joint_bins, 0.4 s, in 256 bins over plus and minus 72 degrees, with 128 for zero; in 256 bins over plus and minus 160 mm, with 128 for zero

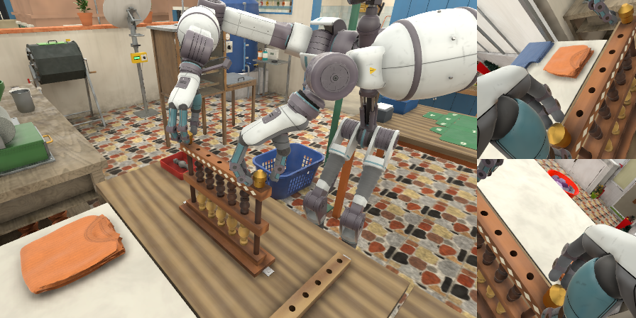R joints 144 53 -119 105 82 -48 36, 787 -225 287, 0 -1 -100, 94 34 0, 40, tips 21 28 153, 33 88 154, 9 89 154. L joints 139 38 -115 94 99 -42 13, 818 73 285, -1 0 -100, -74 67 1, 41, tips 21 -27 154, 33 -88 154, 9 -89 155. Torso joints 436. Base. Camera 1247 396 623, -65 -59 -49, -67 74 0

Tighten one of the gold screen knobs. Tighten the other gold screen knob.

111 130 149 114 167 122 49 87 128 128 128 128 128 128 128 128 128 126 126 133 137 88 105 202 87 128 128 128 128 128 128 128 128 128 128 128 128 128
